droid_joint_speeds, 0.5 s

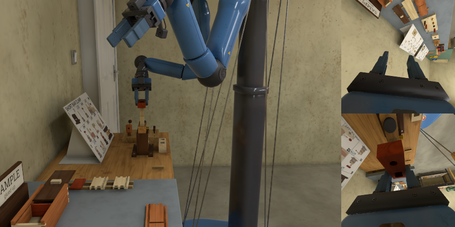R joints 23 -15 117 37 -105 -89, 353 -192 257, 14 57 -81, -97 26 1, 38. L joints 30 21 127 0 -97 0, 543 483 546, 66 39 -64, -50 87 1, 52. Torso joints 843. Base. Camera 658 1237 540, -29 -93 -23, -95 30 0

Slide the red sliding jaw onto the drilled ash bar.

[0.00, 0.00, -0.07, -0.01, 0.06, -0.04, 0.75, 0.00, 0.00, 0.00, 0.00, 0.00, 0.00, 0.45, 0.000, 0.000, 0.000, 0.000]
